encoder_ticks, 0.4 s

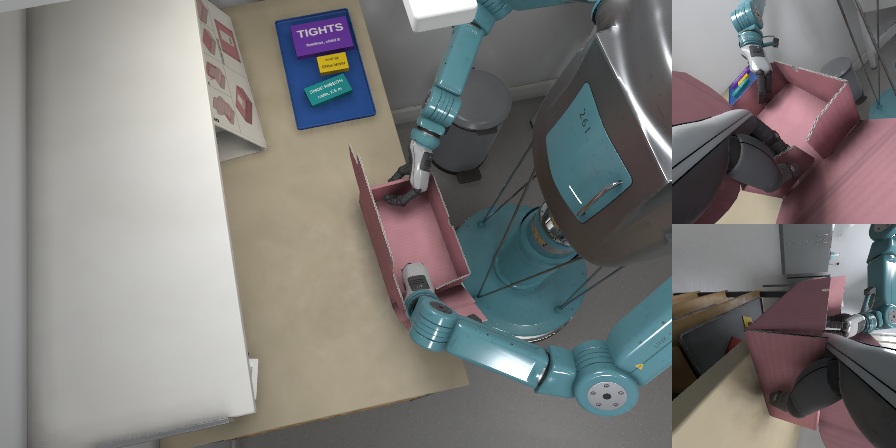R joints 27 44 -61 110 24 -27 -40, 442 -110 26, 70 2 -71, -1 100 1, 5, tips 14 36 124, 20 56 124, 5 58 123. L joints 40 29 -43 85 75 -75 -61, 451 126 41, 1 0 -100, 3 100 0, 0, tips 18 -40 123, 22 -53 125, 4 -51 123. Torso joints 349. Base. Camera 641 353 1135, -5 -35 -94, -98 21 -2
2355,2554,1351,3294,2327,1744,1597,5,14,36,124,20,56,124,5,58,123,2502,2378,1556,3015,2900,1198,1350,0,18,-40,123,22,-53,125,4,-51,123,349,0,0,2048

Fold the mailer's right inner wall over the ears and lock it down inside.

2346,2545,1346,3266,2315,1767,1590,0,16,42,123,20,55,124,5,60,124,2505,2375,1555,3008,2902,1195,1348,0,19,-65,111,19,-32,114,5,-46,120,349,0,0,2048
